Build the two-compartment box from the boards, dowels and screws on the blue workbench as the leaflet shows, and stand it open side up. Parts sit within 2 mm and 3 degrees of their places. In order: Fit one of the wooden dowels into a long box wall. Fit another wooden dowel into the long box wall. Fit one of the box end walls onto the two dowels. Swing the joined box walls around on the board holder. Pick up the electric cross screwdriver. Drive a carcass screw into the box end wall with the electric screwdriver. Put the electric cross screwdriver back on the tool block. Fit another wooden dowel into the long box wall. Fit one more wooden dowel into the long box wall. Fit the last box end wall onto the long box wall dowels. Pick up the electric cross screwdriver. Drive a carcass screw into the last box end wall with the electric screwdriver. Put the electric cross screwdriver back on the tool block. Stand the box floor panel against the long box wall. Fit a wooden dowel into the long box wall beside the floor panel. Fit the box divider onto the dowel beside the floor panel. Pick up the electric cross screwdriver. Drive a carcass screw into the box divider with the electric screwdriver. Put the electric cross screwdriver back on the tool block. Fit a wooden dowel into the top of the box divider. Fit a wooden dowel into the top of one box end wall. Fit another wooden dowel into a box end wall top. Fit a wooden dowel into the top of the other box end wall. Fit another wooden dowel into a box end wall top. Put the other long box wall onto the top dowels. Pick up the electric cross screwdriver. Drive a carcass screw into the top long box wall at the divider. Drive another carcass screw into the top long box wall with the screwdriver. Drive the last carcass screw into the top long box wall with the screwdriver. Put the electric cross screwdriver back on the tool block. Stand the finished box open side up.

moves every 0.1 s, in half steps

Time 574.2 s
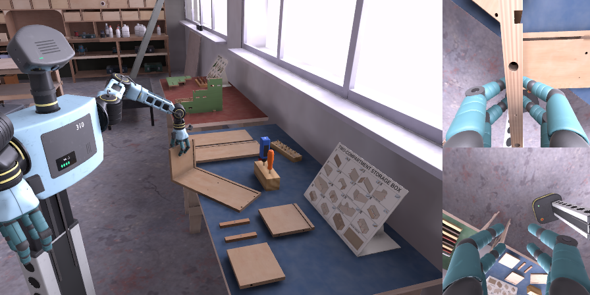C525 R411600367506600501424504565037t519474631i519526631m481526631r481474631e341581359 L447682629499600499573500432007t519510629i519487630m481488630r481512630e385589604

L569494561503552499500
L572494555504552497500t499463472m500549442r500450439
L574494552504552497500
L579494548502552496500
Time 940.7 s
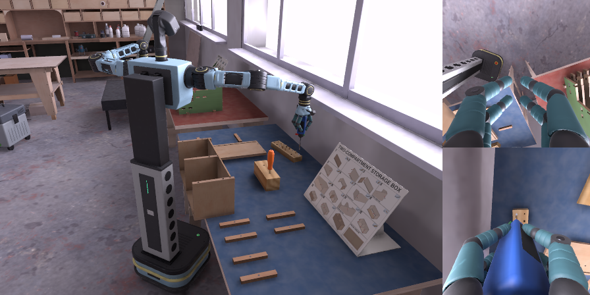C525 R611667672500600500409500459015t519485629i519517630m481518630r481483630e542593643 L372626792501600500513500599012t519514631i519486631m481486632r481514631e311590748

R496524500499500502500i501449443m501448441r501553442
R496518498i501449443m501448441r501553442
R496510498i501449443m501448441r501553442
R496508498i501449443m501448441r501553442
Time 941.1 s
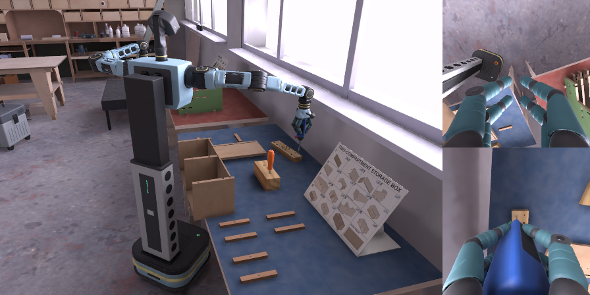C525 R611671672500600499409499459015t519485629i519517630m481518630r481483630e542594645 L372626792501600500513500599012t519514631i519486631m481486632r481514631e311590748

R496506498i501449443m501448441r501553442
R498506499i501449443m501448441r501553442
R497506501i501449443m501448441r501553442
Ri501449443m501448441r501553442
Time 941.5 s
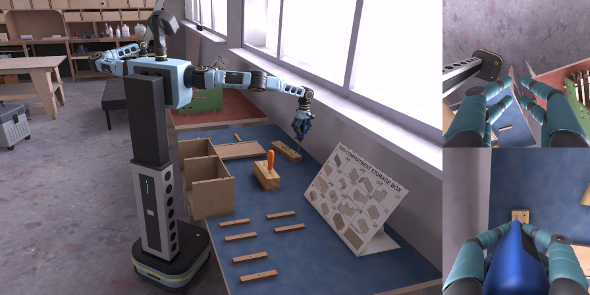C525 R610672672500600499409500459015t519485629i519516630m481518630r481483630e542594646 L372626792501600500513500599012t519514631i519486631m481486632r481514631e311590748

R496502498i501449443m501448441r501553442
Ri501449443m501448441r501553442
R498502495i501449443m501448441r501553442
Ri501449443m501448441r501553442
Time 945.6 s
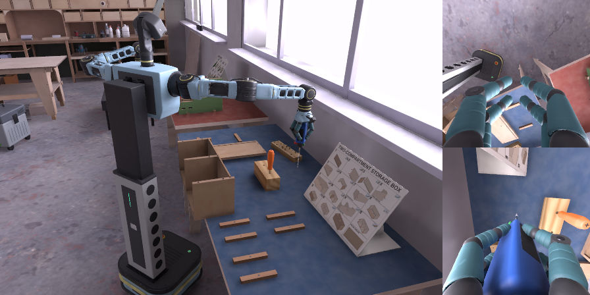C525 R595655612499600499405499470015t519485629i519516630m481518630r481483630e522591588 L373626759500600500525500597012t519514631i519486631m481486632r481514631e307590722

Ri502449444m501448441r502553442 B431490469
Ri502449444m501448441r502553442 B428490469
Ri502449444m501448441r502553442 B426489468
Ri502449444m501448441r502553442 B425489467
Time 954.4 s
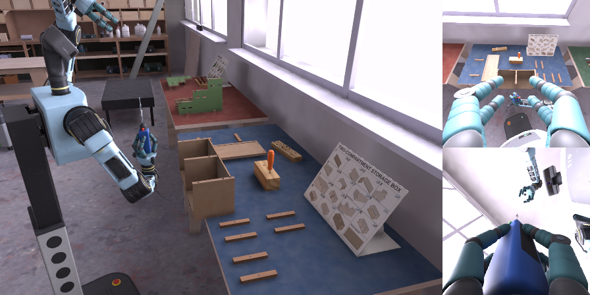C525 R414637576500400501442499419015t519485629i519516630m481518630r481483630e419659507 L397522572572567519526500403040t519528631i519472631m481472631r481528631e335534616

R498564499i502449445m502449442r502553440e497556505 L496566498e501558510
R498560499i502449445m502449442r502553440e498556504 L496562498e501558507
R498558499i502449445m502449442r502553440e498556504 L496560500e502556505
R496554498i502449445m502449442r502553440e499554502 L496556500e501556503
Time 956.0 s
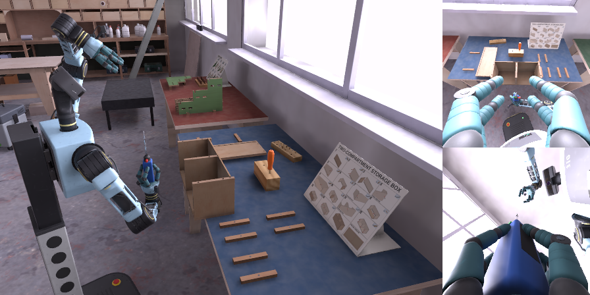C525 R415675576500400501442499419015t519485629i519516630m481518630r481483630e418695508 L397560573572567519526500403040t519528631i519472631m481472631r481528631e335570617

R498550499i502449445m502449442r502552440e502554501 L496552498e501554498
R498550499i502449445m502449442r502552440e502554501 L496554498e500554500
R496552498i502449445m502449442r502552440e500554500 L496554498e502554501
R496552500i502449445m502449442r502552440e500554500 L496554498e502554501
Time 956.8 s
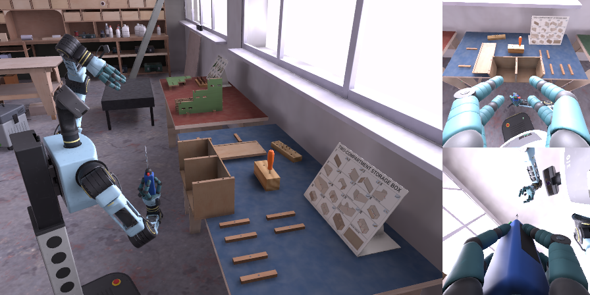C525 R414693576500400501442499419015t519485629i519516630m481518630r481483630e418713508 L397578572572567519526500403040t519528631i519472631m481472631r481528631e335588617

R498550499i502449445m502449442r502552440e502554501 L496552500e500554500
R498550499i502449445m502449442r502552440e503554499 L496552500e500554500
R498546499i502449445m502449442r502552440e504552497 L496548500e500554496
R498538499i502449445m502449442r502552440e505550496 L496540498e500552491
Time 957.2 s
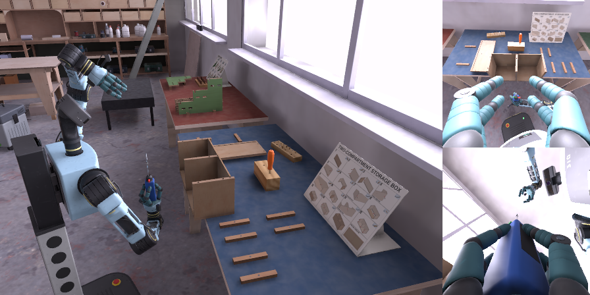C525 R414701576500400501442499419015t519485629i519516630m481518630r481483630e418721508 L397586572572567519526500403040t519528631i519472631m481472631r481528631e335597617

R498526499i502449445m502449442r502552440e504538497 L496528498e502540492
R498516499i502449445m502449442r502552440e503524499 L496518498e500524496
Ri502449445m502449442r502552440
Ri502449445m502449442r502552440 L498504499
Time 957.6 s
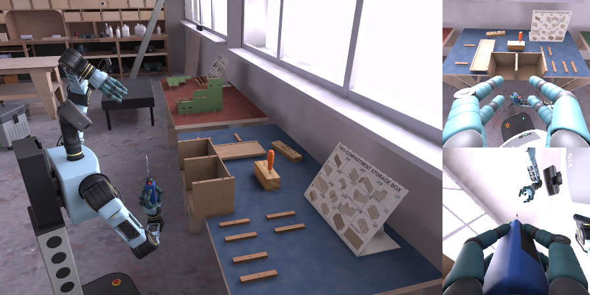C525 R415704576500400501442500419015t519485629i519516630m481518630r481483630e419727507 L397589572572567519526500403040t519528631i519472631m481472631r481528631e335602615

Ri502449445m502449442r502552440
Ri502449445m502449442r502552440 L498500499
Ri502449445m502449442r502552440
Ri502449445m502449442r502552440
Ri502449445m502449442r502552440
R498502499i502449445m502449442r502552440 L496504498
R498510499i502449445m502449442r502552440e500512500 L496512498e502512501
R498520499i502449445m502449442r502552440e500524500 L496522498e502524501
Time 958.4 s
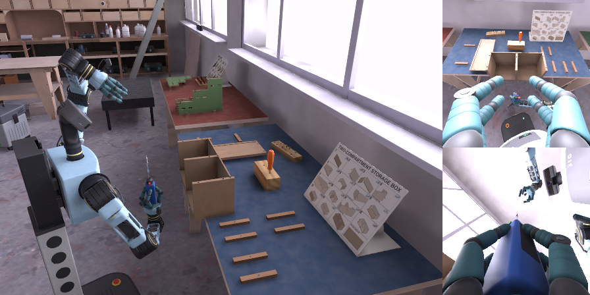C525 R415705576500400501442499419015t519485629i519516630m481518630r481483630e419727508 L397589572572567519526500403040t519528631i519472631m481472631r481528631e335602616

R498530499i502449445m502449442r502552440e501536498 L497534501e501536498
R498540499i502449445m502449442r502552440e503544499 L498542499e500546500
R498550499i502449445m502449442r502552440e499550502 L498552499e501552503
R498560499i502449445m502449442r502552440e497554505 L496562498e501556507
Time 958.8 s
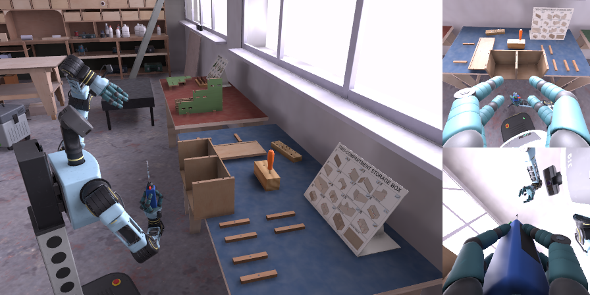C525 R415711576500400501442499419015t519485629i519516630m481518630r481483630e419733507 L397596572572567519526500403040t519528631i519472631m481472631r481528631e335609616

R498562499i502449446m502449442r502552440e495556504 L496566498e501556510
R498558499i502449446m502449442r502552440e498556504 L496562500e501556507
R498554499i502449446m502449442r502552440e499554502 L497556501e501556503
R498552499i502449446m502449442r502552440e502554501 L496552498e500554500
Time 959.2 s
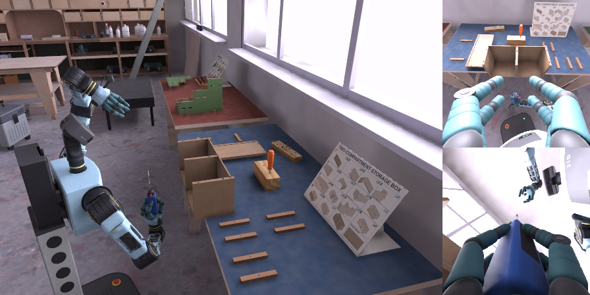C525 R415722576500400501442499419015t519485629i519516630m481518630r481483630e418743508 L397607572572567519526500403040t519528631i519472631m481472631r481528631e335618617

R498552499i502449446m502449442r502552440e499554502 L496554498e500554500
R497550501i502449446m502449442r502552440e500554500 L496552498e500554500
R497552501i502449446m502449442r502552440e500554500 L498554499e500554500
R498550499i502449446m502449442r502552440e502554501 L497552501e500554500
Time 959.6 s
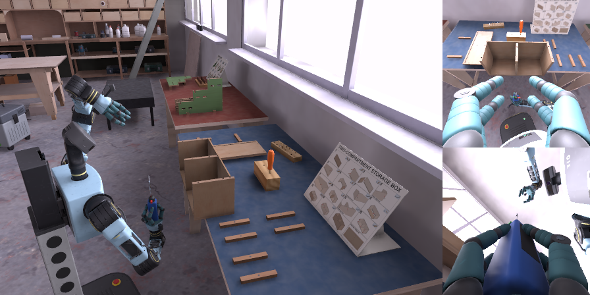C525 R414731576500400501442499419015t519485629i519516630m481518630r481483630e418751508 L397615572572567519526500403040t519528631i519472631m481472631r481528631e335627617

R498550499i502449446m502449442r502552440e503554499 L498552499e501554498
R498552499i502449446m502449442r502552440e500554500 L496554498e502556501
R498552499i502449446m502449442r502552440e500554500 L496554498e500556500
R498550499i502449446m502449442r502552440e500554500 L498552499e500554500
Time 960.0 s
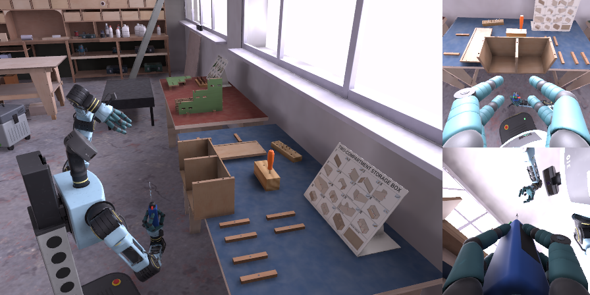C525 R414740576500400501442499419015t519485629i519516630m481518630r481483630e418760508 L397624572572567519526500403040t519528631i519472631m481472631r481528631e335635617

R498548499i502449446m502449442r502552440e501554498 L497550501e500554500
R498552499i502449446m502449442r502552440e500554500 L498554499e502554501
R498552499i502449446m502449442r502552440e502554501 L496554498e502554501
R498554499i502449445m502449442r502552439e501554503 L498556499e502554501
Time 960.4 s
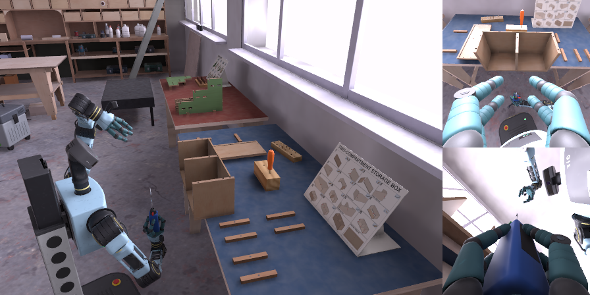C525 R414748576500400501442499419015t519485629i519516630m481518630r481483630e418769508 L397633572572567519526500403040t519528631i519472631m481472631r481528631e335644617

R500550500i502449445m502449442r502552439e502554501 L496552498e500554500
R500550500i502449446m502449442r502552440e500554500 L498552499e500554500
R498550499i502449446m502449442r502552440e500554500 L496552498e500554500
R498550499i502449445m502449442r502552439e500554500 L498552499e500554500
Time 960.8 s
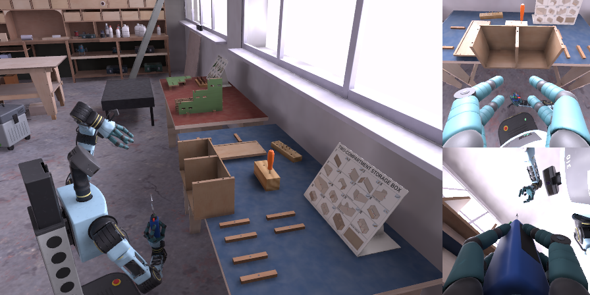C525 R415756576500400501442499419015t519485629i519516630m481518630r481483630e418778508 L397641572572567519526500403040t519528631i519472631m481472631r481528631e335653617

R498550499i502449445m502449442r502552439e500554500 L497552501e500554500
R498550499i502449445m502449442r502552439e502554501 L497552501e500554500
R498552499i502449445m502449442r502552439e502554501 L498554499e500554500
R498552499i502449445m502449442r502552439e502554501 L496554498e500554500
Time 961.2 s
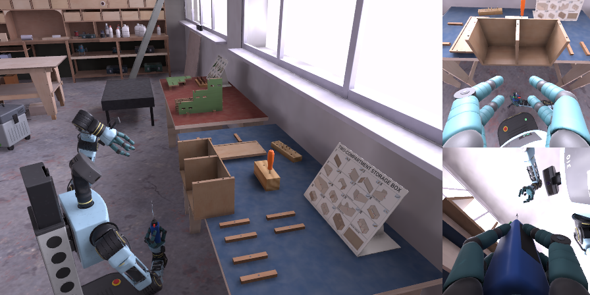C525 R414766576500400501442499419015t519485629i519516630m481518630r481483630e418787508 L397651572572567519526500403040t519528631i519472631m481472631r481528631e335662617

R500552500i502449445m502449442r502552439e500554500 L496554498e500554500
R499548502i502449445m502449442r502552439e500554500 L496550498e501554498
R497544501i502449445m502449442r502552439e504554497 L498546499e501554494
R498534499i502449445m502449442r502552439e505548496 L498538499e500548491
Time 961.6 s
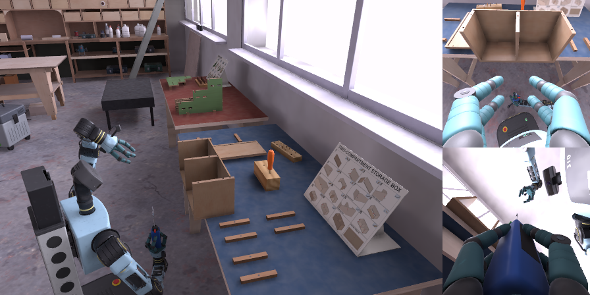C525 R414773576500400501442499419015t519485629i519516630m481518630r481483630e418796508 L397658572572567519526500403040t519528631i519472631m481472631r481528631e335671616

R498524499i502449445m502449442r502552439e505536496 L498526499e501536494
R498514499i502449445m502449442r502552439e501520498 L498516499e502520496
Ri502449446m502449442r502552439
Ri502449446m502449442r502552439
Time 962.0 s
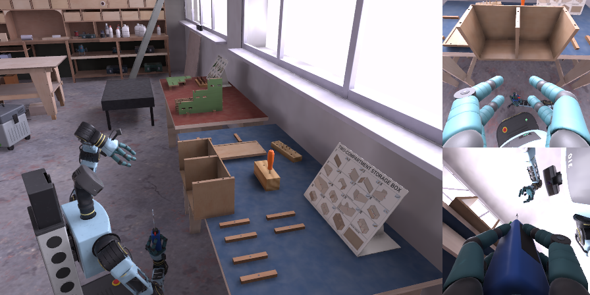C525 R414778576500400501442499419015t519485629i519516630m481518630r481483630e419800507 L397662572572567519526500403040t519528631i519472631m481472631r481528631e335675615

Ri502449446m502449442r502552439
R500498500i502449445m502449442r502552439
Ri502449446m502449442r502552439
Ri502449446m502449442r502552439
Ri502449446m502449442r502552439 B502499500
Ri502449446m502449442r502552439 B509496500
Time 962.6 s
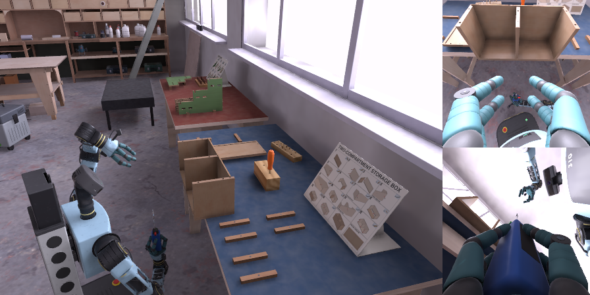C525 R415778576500400501442499419015t519485629i519516630m481518630r481483630e419800507 L397663572572567519526500403040t519528631i519472631m481472631r481528631e335675616

Ri502449446m502449442r502552439 B521491500
Ri502449446m502449442r502552439 B535485499
Ri502449446m502449442r502552439 B546480499
Ri502449446m502449442r502552439 B553477499
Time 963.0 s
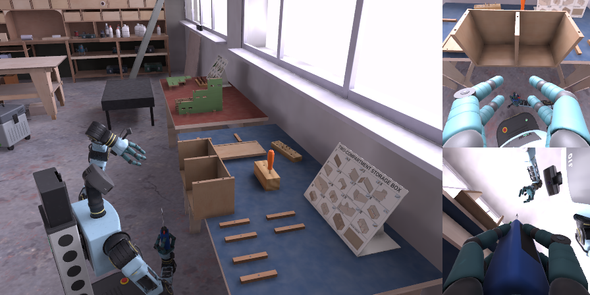C525 R428778579500400501441499419015t519485629i519516630m481518630r481483630e433800510 L411663575572567519526500403040t519528631i519472631m481472631r481528631e349675619

Ri502449446m502449442r502552439 B557476499
Ri502449446m502449442r502552439 B557476499
Ri502449446m502449442r502552439 B553477499
Ri503449446m502449442r502552439 B545480499
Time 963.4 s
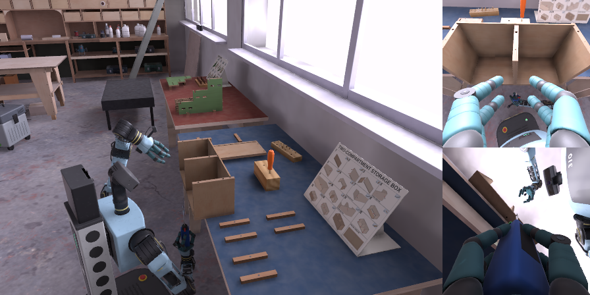C525 R453778585500400501441499419015t519485629i519516630m481518630r481483630e457800516 L436663581572567519525500403040t519528631i519472631m481472631r481528631e374675624

Ri503449446m502449442r502552439 B535485499
Ri503449446m502449442r502552439 B523490499
Ri503449446m502449442r502552439
Ri503449446m502449442r502552439
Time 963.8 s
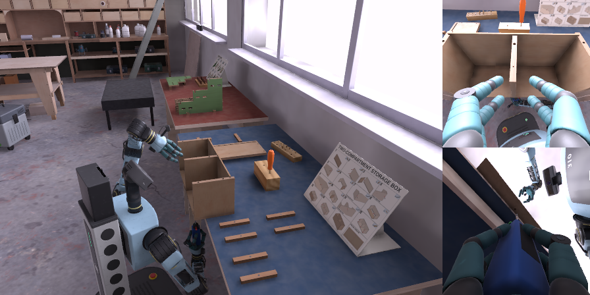C525 R465778587500400501441499419015t519485629i519516630m481518630r481483630e468800518 L448663583572567519525500403040t519528631i519472631m481472631r481528631e385675626

Ri503449446m502449442r502552439
Ri503449446m502448442r502552439
Ri503449446m502448442r502552439
Ri503449446m502448442r502552439
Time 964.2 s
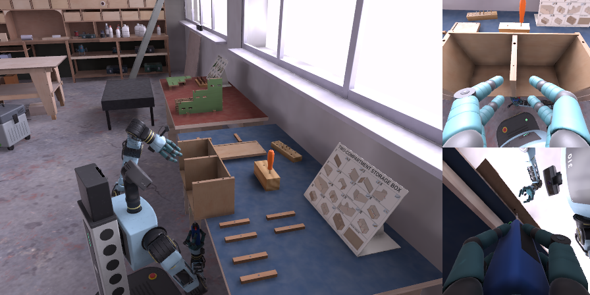C525 R464778587500400501441499419015t519485629i519516630m481518630r481483630e468800518 L447663583572567519525500403040t519528631i519472631m481472631r481528631e385675626

Ri503449446m502448442r502552439
Ri503449446m502448442r502552439
Ri503449446m502448442r502552439
Ri503449446m502448442r502552439
Ri503449446m502448442r502552439
Ri503449446m502448442r502552439
Ri503449446m502448442r502552439
Ri503449446m502448442r502552439
Ri503449446m502448442r502552439
Ri503449446m502448442r502552439
Ri503449446m502448443r502552439
Ri503449446m502448443r502552439
Ri503449446m502448443r502552439
Ri503449446m502448442r502552439
Ri503449446m502448442r502552439
Ri503449446m502448443r502552439
Ri503449446m502448443r502552439
Ri503449446m502448443r502552439
Ri503449446m502448443r502552439 L498500499
Ri503449446m502448443r502552439
Ri503449446m502448443r502552439
Ri503449446m502448443r502552439
Ri503449446m502448443r502552439
Ri503449446m502448443r502552439
Ri503449446m502448443r502552439
Ri503449446m502448443r502552439 L511512504
Ri503449446m502448443r502552439 L534530514t500499500i500501500m500501500r500499500
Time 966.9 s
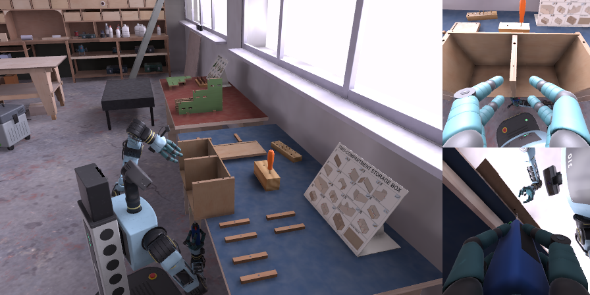C525 R464778587500400501441499419015t519485629i519516630m481518630r481483630e468800518 L448664583572567519525500403040t519528631i519472631m481472631r481528631e385675627

Ri503449446m502448443r502552439 L551546519500498500500t500494499i500508498m500509498r500492498
Ri503449446m502448442r502552438 L557550522t500478492i500532487m500533487r500468487
Ri503449446m502448442r502552438 L551546519t500493498i500511497m500511497r500489497
Ri503449446m502448442r502552438 L544542515t500479492i500530485m500530485r500470485
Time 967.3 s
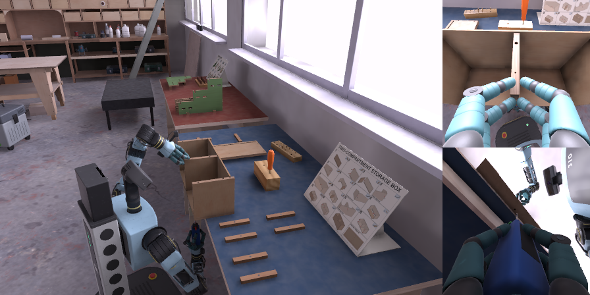C525 R464778587500400501441499419015t519485629i519516630m481518630r481483630e468800518 L456671586572567519526500403007t519514627i519491625m481494624r481509625e389678632

Ri503449446m502448443r502552439 L541538513t500510504i500486506m500483506r500515506
Ri503449446m502448443r502552439 L543538512i500483507m500477509
Ri503449446m502448443r502552439 L538536509i500475510m500471511
Ri503449446m502448443r502552439 L532536508i500473509m500469510
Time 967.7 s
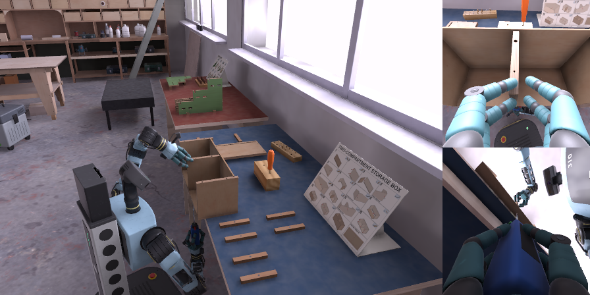C525 R463777586499400500441500419015t519485629i519516630m481518630r481483630e468800518 L459673587573565519526499403013t519522631i519494624m481493624r481521631e391679634

Ri503449446m502448443r502552439 Li500470510m500466510
Ri503449446m502448442r502552438 L511504506499500502500t500499500i500468510m500465510r500500501
Ri503449446m502448442r502552438 Li500466510m500463510r500499500
Ri503449446m502448442r502552438 Li500467508m500466508r500499500
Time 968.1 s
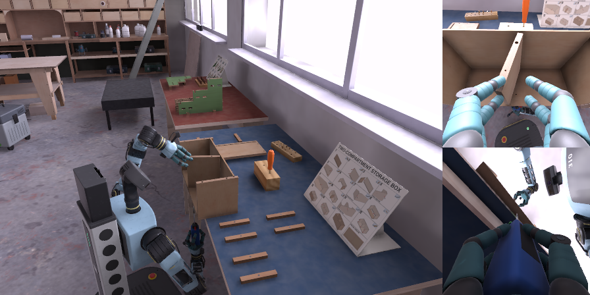C525 R464778587500400501441500419015t519485629i519516630m481518630r481483630e468800518 L459672588573565520526500404035t519522631i519471632m481464633r481522631e390679633

Ri503449446m502448443r502552439
Ri503449446m502448442r502552438 Li500489502m500499501
Ri503449446m502448442r502552438 Li500497501m500509500
Ri503449446m502448442r502552438 Li500502501m500515500
